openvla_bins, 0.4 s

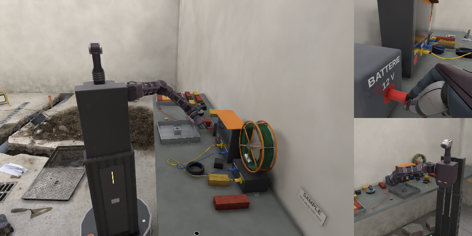R 217 73 1570, 62 72 31, 12 30 -95, 0, tips 11 34 105, 13 49 107, 5 37 62, -8 34 55, -18 32 50. Base. Camera 776, 4 -90 -43

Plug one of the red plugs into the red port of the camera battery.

131 128 129 128 128 128 0 129 136 123 130 120 122 128 128 125 128 128 126 128 128 126 128 128 128
